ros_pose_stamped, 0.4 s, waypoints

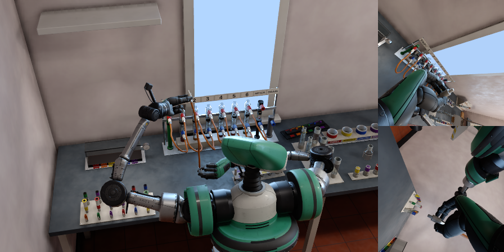R 426 122 162, 40 89 -19, -90 42 7, 13, tips 15 31 125, 24 59 126, 6 58 126, -10 40 66, -21 39 59. L 500 163 521, 19 -98 3, -82 -14 56, 10, tips 15 -32 125, 24 -57 125, 6 -57 125, -10 -43 56, -22 -42 50. Base. Camera -942 383 1520, 78 -12 -62, -16 -99 -2
right_pose: {position: {x: 0.4260, y: 0.1220, z: 0.1615}, orientation: {x: -0.396, y: 0.662, z: 0.363, w: 0.523}}
right_gripper: {position: 0.0128}
right_thumb: {thumb_x: 0.0148, thumb_y: 0.0305, thumb_z: 0.1250}
right_index: {index_x: 0.0240, index_y: 0.0590, index_z: 0.1257}
right_middle: {middle_x: 0.0062, middle_y: 0.0576, middle_z: 0.1261}
right_ring: {ring_x: -0.0097, ring_y: 0.0402, ring_z: 0.0663}
right_little: {little_x: -0.0213, little_y: 0.0388, little_z: 0.0594}
left_pose: {position: {x: 0.5003, y: 0.1634, z: 0.5209}, orientation: {x: 0.642, y: -0.268, z: 0.395, w: 0.600}}
left_gripper: {position: 0.0099}
left_thumb: {thumb_x: 0.0145, thumb_y: -0.0319, thumb_z: 0.1246}
left_index: {index_x: 0.0237, index_y: -0.0569, index_z: 0.1251}
left_middle: {middle_x: 0.0061, middle_y: -0.0568, middle_z: 0.1251}
left_ring: {ring_x: -0.0097, ring_y: -0.0432, ring_z: 0.0557}
left_little: {little_x: -0.0220, little_y: -0.0420, little_z: 0.0504}
base: {forward: 0.0000, left: 0.0000, turn_left: 0.000}

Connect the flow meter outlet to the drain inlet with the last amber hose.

right_pose: {position: {x: 0.4282, y: 0.1199, z: 0.1685}, orientation: {x: -0.413, y: 0.647, z: 0.361, w: 0.530}}
right_gripper: {position: 0.0000}
right_thumb: {thumb_x: 0.0169, thumb_y: 0.0483, thumb_z: 0.1192}
right_index: {index_x: 0.0228, index_y: 0.0509, index_z: 0.1225}
right_middle: {middle_x: 0.0062, middle_y: 0.0516, middle_z: 0.1220}
right_ring: {ring_x: -0.0097, ring_y: 0.0402, ring_z: 0.0622}
right_little: {little_x: -0.0203, little_y: 0.0388, little_z: 0.0564}
left_pose: {position: {x: 0.4986, y: 0.1651, z: 0.5275}, orientation: {x: 0.647, y: -0.255, z: 0.399, w: 0.597}}
left_gripper: {position: 0.0000}
left_thumb: {thumb_x: 0.0174, thumb_y: -0.0481, thumb_z: 0.1195}
left_index: {index_x: 0.0221, index_y: -0.0496, index_z: 0.1223}
left_middle: {middle_x: 0.0056, middle_y: -0.0471, middle_z: 0.1204}
left_ring: {ring_x: -0.0098, ring_y: -0.0434, ring_z: 0.0556}
left_little: {little_x: -0.0214, little_y: -0.0411, little_z: 0.0512}
base: {forward: 0.0004, left: -0.0004, turn_left: -0.001}
